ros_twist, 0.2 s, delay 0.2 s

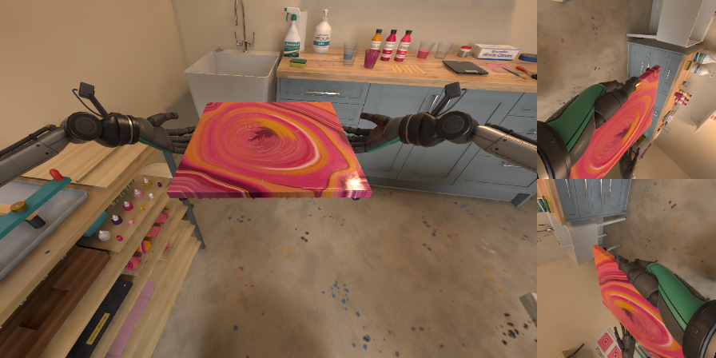R 633 -191 224, 52 85 14, 43 -12 -90, 15, tips 69 88 87, 30 114 118, 5 122 125, -19 114 119, -43 98 103. L 633 189 222, 50 -85 14, -43 -11 89, 16, tips 69 -87 87, 30 -114 118, 6 -122 125, -19 -115 119, -42 -97 103. Base. Head 0 38. Camera 125 1 489, 73 0 -68, 0 -100 0

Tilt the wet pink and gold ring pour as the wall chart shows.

right_twist: {linear: {x: 0.000, y: 0.000, z: 0.000}, angular: {x: 0.00, y: 0.00, z: 0.00}}
right_gripper: {position: 0.014}
right_thumb: {thumb_x: 0.000, thumb_y: 0.000, thumb_z: 0.000}
right_index: {index_x: 0.000, index_y: 0.000, index_z: 0.000}
right_middle: {middle_x: 0.000, middle_y: 0.000, middle_z: 0.000}
right_ring: {ring_x: 0.000, ring_y: 0.000, ring_z: 0.000}
right_little: {little_x: 0.000, little_y: 0.000, little_z: 0.000}
left_twist: {linear: {x: 0.000, y: 0.000, z: 0.000}, angular: {x: 0.00, y: 0.00, z: 0.00}}
left_gripper: {position: 0.015}
left_thumb: {thumb_x: 0.000, thumb_y: 0.000, thumb_z: 0.000}
left_index: {index_x: 0.000, index_y: 0.000, index_z: 0.000}
left_middle: {middle_x: 0.000, middle_y: 0.000, middle_z: 0.000}
left_ring: {ring_x: 0.000, ring_y: 0.000, ring_z: 0.000}
left_little: {little_x: 0.000, little_y: 0.000, little_z: 0.000}
cmd_vel: {linear: {x: 0.043, y: -0.007}, angular: {z: 0.02}}
head: {pan: 0.00, tilt: 0.00}
